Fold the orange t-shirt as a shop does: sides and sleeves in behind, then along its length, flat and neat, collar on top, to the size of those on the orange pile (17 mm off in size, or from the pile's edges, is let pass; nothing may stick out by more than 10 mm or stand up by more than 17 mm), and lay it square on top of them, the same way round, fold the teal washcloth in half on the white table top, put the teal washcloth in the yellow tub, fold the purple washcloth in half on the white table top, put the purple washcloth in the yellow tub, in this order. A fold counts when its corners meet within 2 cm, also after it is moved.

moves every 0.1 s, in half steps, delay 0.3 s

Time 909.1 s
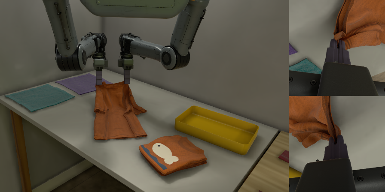C524 R482633579504599484477517596002e529573514 L447633570504599484523483404003e434573491

R492540529493500496500 L493540532492500498500
R492540529493500496500 L492540529492500498500
R493538528494500499500 L494538526495500497500
R494534520494500499500 L494534520495500497500
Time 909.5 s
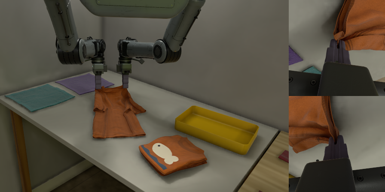C524 R480641584505598479477522595002e523569520 L445641576505598479523479405003e433570500

R496528516494500499500 L496526516494500499500
R498518513 L498518513
R498510508498500499500 L498510508498500499500
hold
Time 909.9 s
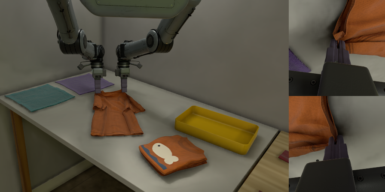C524 R478649590507596473477527593002e516562532 L444649582506596473523473406003e431564513

L498502499
hold
hold
hold
